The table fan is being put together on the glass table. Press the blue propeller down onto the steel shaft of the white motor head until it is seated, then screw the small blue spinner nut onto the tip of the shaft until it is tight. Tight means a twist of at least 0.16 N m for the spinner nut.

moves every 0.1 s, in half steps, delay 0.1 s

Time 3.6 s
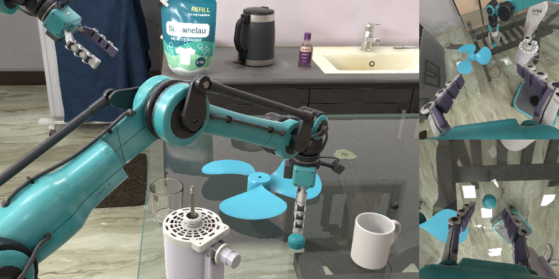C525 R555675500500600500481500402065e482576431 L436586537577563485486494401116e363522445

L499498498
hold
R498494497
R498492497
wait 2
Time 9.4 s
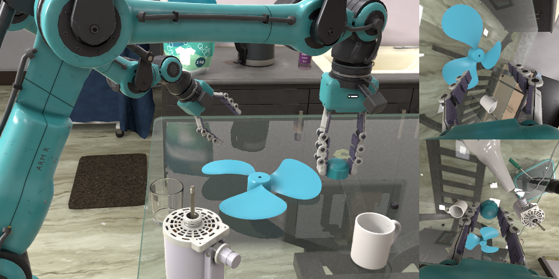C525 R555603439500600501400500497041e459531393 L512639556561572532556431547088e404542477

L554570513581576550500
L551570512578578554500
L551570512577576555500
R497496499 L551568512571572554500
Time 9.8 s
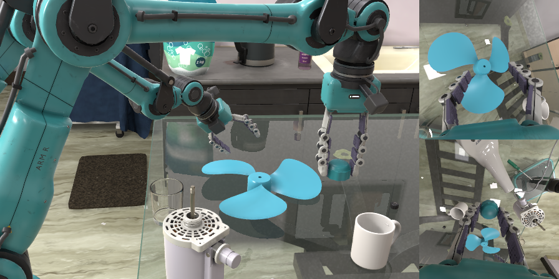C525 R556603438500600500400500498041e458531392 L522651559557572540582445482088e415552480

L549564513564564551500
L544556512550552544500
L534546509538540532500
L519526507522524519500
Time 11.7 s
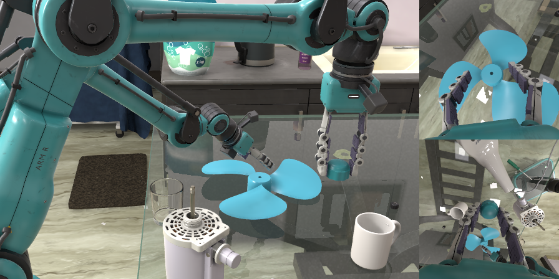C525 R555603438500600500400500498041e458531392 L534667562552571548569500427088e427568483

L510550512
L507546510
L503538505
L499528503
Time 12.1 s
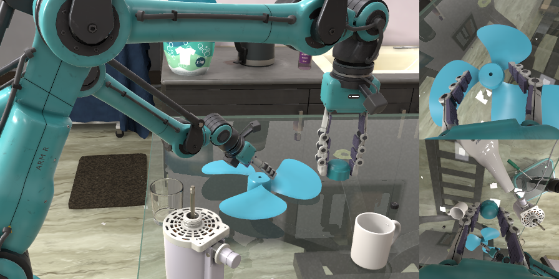C525 R555603438500600500400500498041e458531392 L536676564552571548569500427088e430576485

L498520501
L497510499
hold
hold
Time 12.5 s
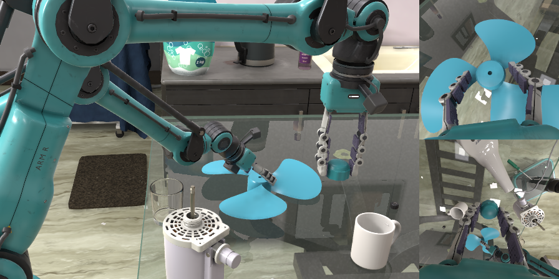C525 R555603438500600500400500498041e458531392 L536680564552571549569500427088e431579486

L497496499500500500460
L498496501500500500460
L498496501500500500460
L497498499500500500460
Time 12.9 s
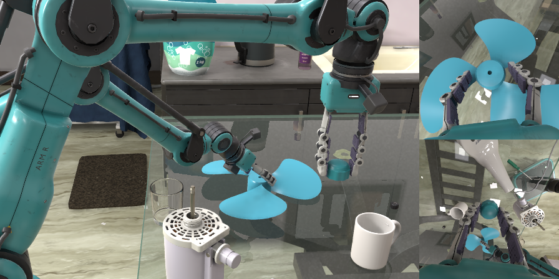C525 R555603438500600500400500498041e458531392 L536680564552571548569500427079e431580486

L497498499500500500460
L497498499500500500490
L497498499500500500490
L497498499500500500490
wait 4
L496480498
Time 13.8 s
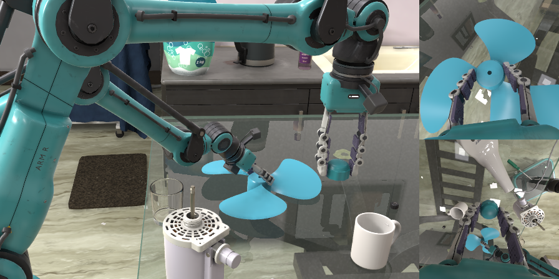C525 R555603438500600500400500498041e458531392 L536680564552571549569500427066e431580486

L495460492
L491434479
L486416464
L480400448
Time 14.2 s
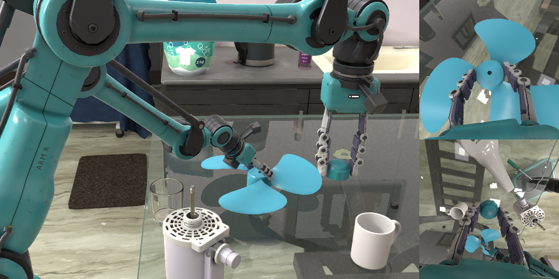C525 R555603438500600500400500498041e458531392 L536674562551571548569500427066e430575484

L477390436
L475386428
L473384422
L472384420
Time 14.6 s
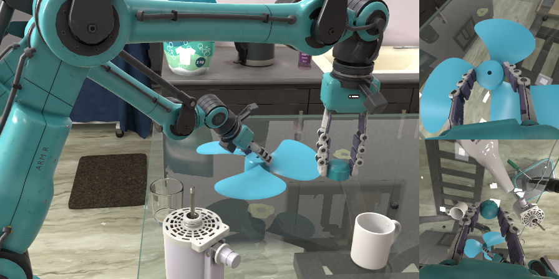C525 R555603438500600500400500498041e458531392 L531653549551571548569500427066e421555474

L470384422
L470384422
L469384420
L471388416
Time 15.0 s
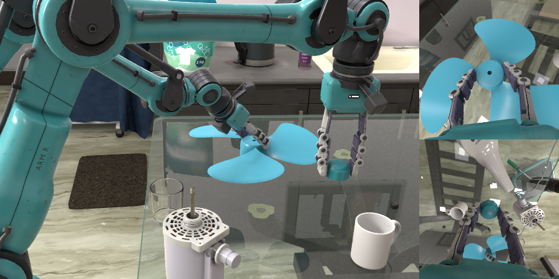C525 R555603438500600500400500498041e458531392 L527636537551571548569500427066e413544467

L470396410
L465406403
L463416395
L460426388
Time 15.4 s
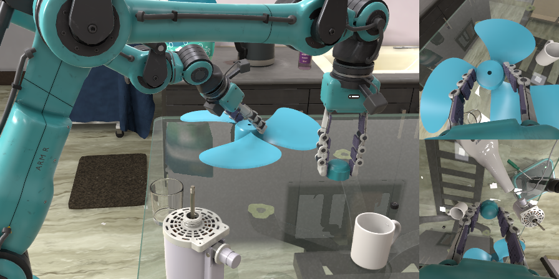C525 R555603438500600500400500498041e458531392 L522619522551571549569500427066e401533456

L459432383
L457442380
L458452377
L457468375
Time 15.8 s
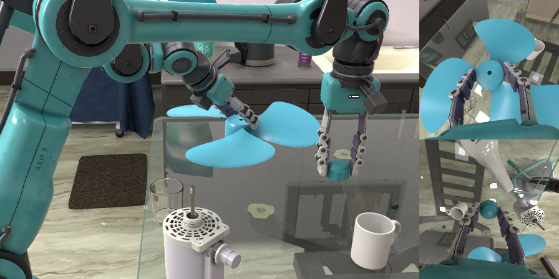C525 R555603438500600500400500498041e458531393 L515608501551571549569500427066e388526447

L457480373
L457494373
L458504377
L462512391
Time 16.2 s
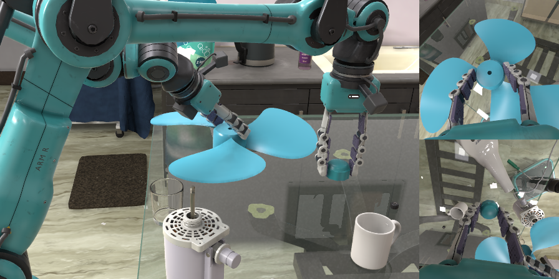C525 R555603438500600500400500498041e458531393 L508605479551570549569500427066e377523442

L467518409
L476522430
L482524450
L489516472
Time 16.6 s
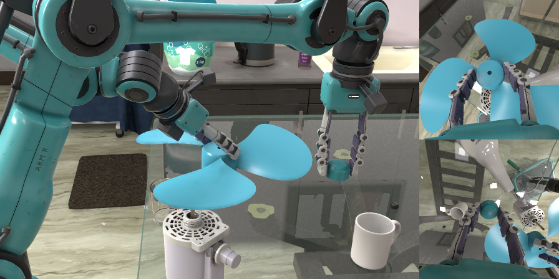C525 R555603438500600500400500498041e458531393 L503608464552570549569500427066e373523440

hold
hold
hold
hold
L484496494
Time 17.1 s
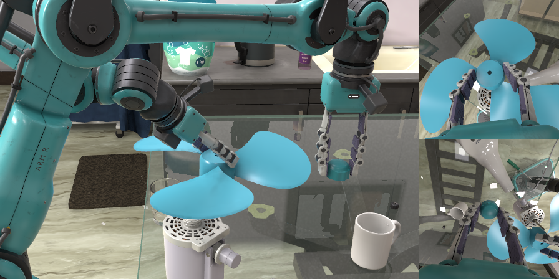C525 R555603438500600500400500498041e458531393 L502610462551571549569500427066e373523439

L469498489
L450500482
L442500481
L444500480500498500500
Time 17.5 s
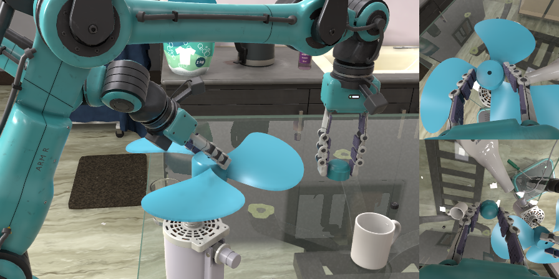C525 R555603438500600500400500498041e458531393 L497610460552571549569500427066e370522440

L453500483
L469502489
L482504495
L492506498
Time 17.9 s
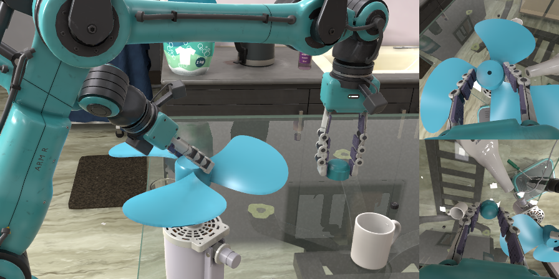C525 R555603438500600500400500498041e459531393 L490611457551571549569500428066e364522440

L496508501
L497508499
L497508499
L497508499
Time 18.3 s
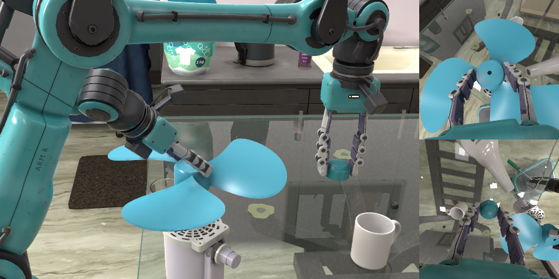C525 R555603438500600500400500498041e459531393 L489613457551571549569500428066e365522440

L496508501
L496506501
hold
hold
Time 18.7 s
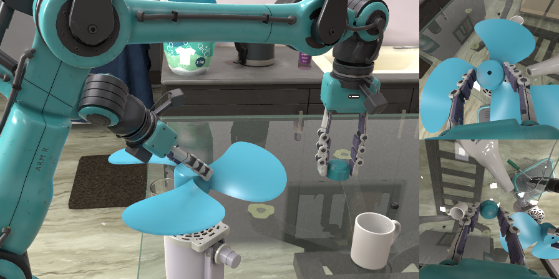C525 R555603438500600500400500498041e458531393 L489615457551570549569500428066e366522440

hold
L497510499
L497524499
L497540499
L496548501
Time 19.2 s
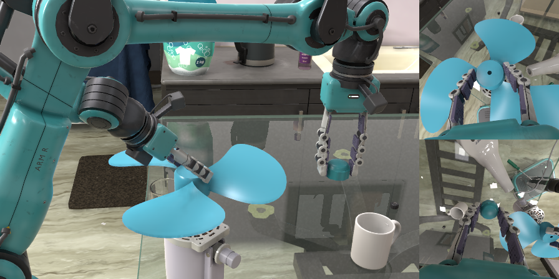C525 R555603438500600500400500498041e458531393 L490617457551570549569500428066e367522440

L494550499
L494546499
L496536498
L497526499
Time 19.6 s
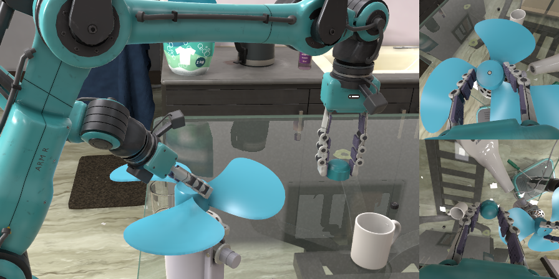C525 R555603438500600500400500498041e458531393 L489626457551570549569500428066e374523439

L497518499
L496514501
hold
hold
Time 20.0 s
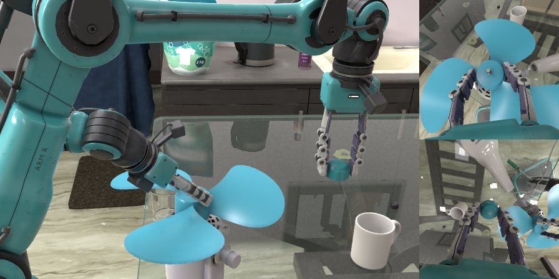C525 R555603438500600500400500498041e458531393 L490630457551570549569500428066e378523438

hold
R474496508500492500500 L497502499
R445496515500482500500 L497498499498500501522
R413496524499472498500 L494496499
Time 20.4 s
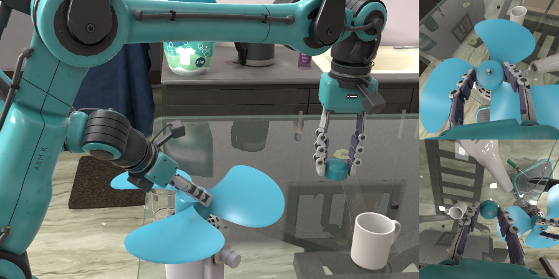C525 R554603439500600500400500495041e458531393 L490630457551570549569500428066e378523438

R394496529500464500500 L494494499
R380496533500460500500 L492478495
R374496534501458502500 L487462492500502500489
R373496536501456502500 L473448484500506500500
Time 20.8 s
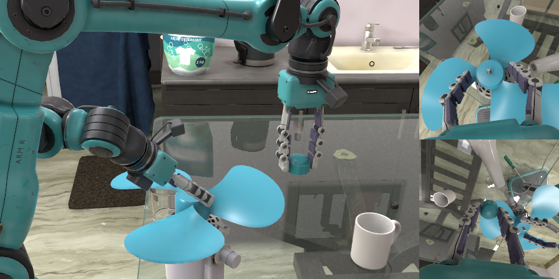C525 R536603444501600500403501475041e446526390 L489628457551571549569500428088e376523438

R370496535501456502500 L455446479500512500463
R370496535500456500500 L429456472502520499500
R370498535500458500500 L410472465502528499460
R374498534498458501500 L397494460500534500500
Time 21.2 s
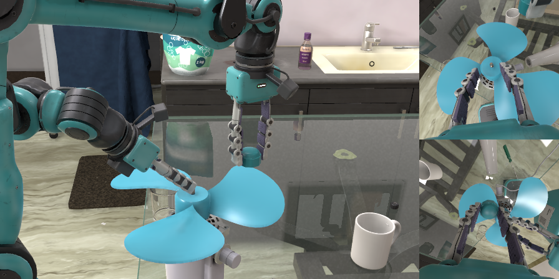C525 R514603451501600500413501450041e433523384 L481620453555571545563500422047e362522440

R380498533499460503500 L395516461499536498461
R395498530499464503500 L410538465499532498500
R415498524501470502500 L430554474500526500500
R448498515 L460566483500516500500
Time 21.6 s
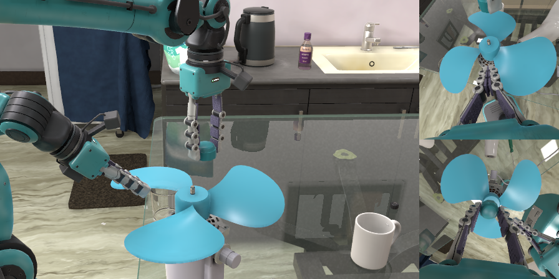C525 R494604457501600499427500432041e425522379 L464623447563570533546500411000e340525445

R476498506501492502500 L479570490
L494568494
L496558498
L496538498499500503500
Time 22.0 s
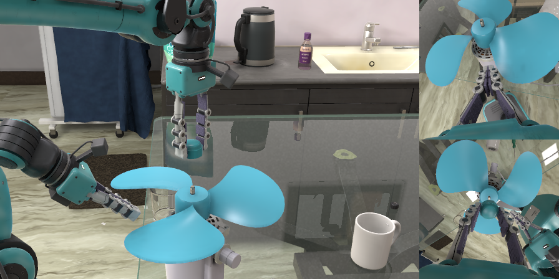C525 R490604458500600500431500428041e423522377 L461636446565570530542500409000e348523444

hold
R496496498
hold
hold
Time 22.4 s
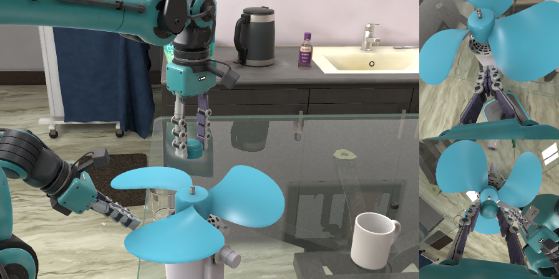C525 R490604458500600500431500428041e423522377 L460639445564571529541500409000e357522442

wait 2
L499498498
L501498497
R499498498
hold
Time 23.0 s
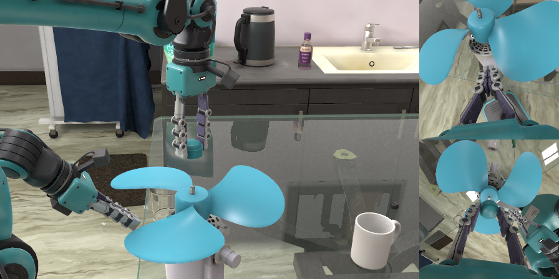C525 R490604458500600500431500428041e423522377 L460639445564571529542500409000e357522442

L499498498
hold
hold
R499518498
R499540498
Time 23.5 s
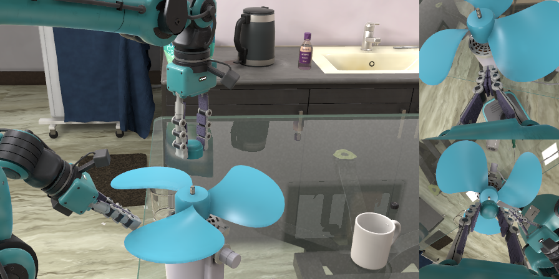C525 R490604458500600500431500428041e423522377 L461640445564571529542500409000e358522441

R499562498
R499572498
R498566497
R499554498
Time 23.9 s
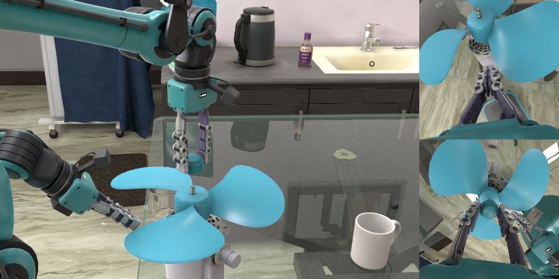C525 R490613458500600500431500428041e425522379 L461640445564571529542500409000e358522441

R499538498
R497528499
R497520499
R497514499500504500500
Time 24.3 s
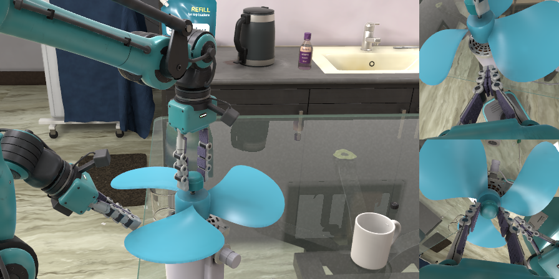C525 R490622458500600500431500428041e427522381 L461640445564571529542500409000e358522441

R497508499500526500500
R499502498500554500500
R499500498500586500500
R499498498500610500500
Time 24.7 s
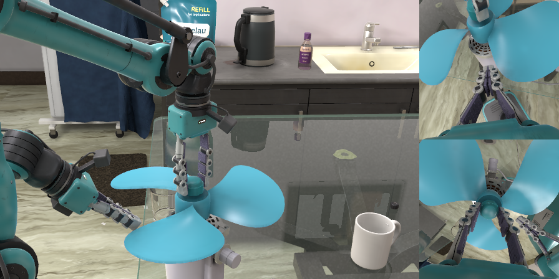C525 R490624458500600500422500438041e428522382 L461640445564571529542500409000e358522441

R497498499500624500500
R497496499500630500500
R497496499500632500500
R499496498500632500500
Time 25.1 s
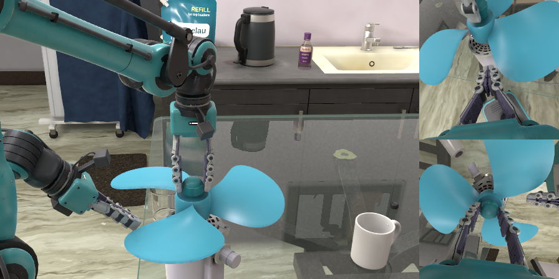C525 R490624458500600500400500502041e428522382 L461640445564571529542500409000e358522441

R499498498500632500500
R499498498500632500500
R497498499500632500500
R497498499500632500500
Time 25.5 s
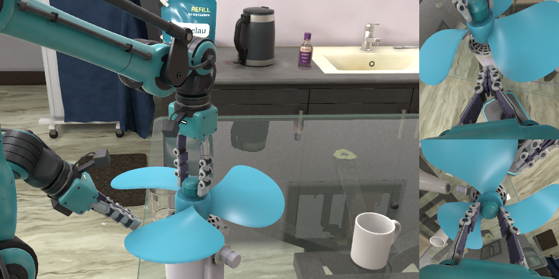C525 R490624458500600500431500572041e428522382 L461640445564571529542500409000e358522441

R497498499500632500500
R499496498500632500500
R499496498500632500500
R499496498500632500500
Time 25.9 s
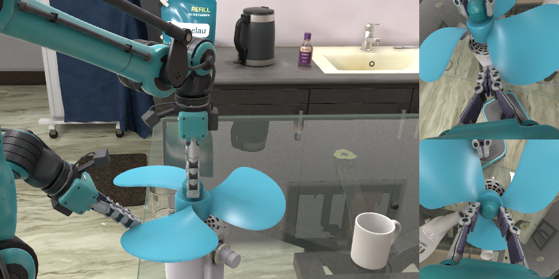C525 R490624458500600500502500600041e428522382 L461640445564571529542500409000e358522441

R499496498500632500500
R499496498500632500500
R499496498500632500500
R499496498500632500500
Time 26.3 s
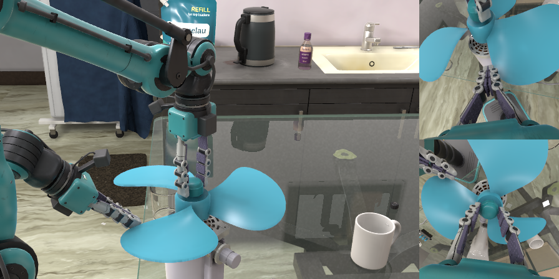C525 R490625458500600500572500569041e428522382 L461640445564571529542500409000e358522441

R499496498500632500500
R499496498500630500500
R497496499500616500500
R497496499500594500500
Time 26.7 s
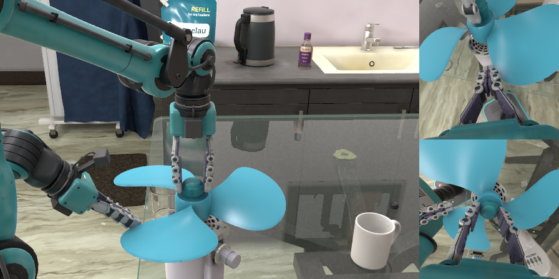C525 R490625458500600500600500498041e428522382 L461640445564571529542500409000e358522441

R497496499500560500500
hold
hold
hold
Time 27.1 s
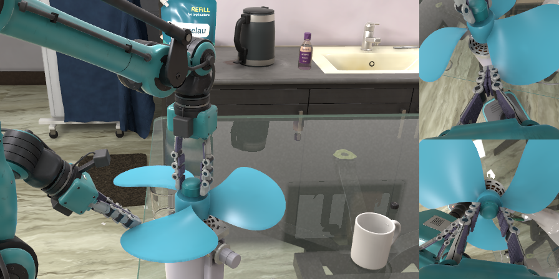C525 R490625458500600500590500456041e428522382 L461640445564571529542500409000e358522441

hold
R499496498500500500514
hold
hold
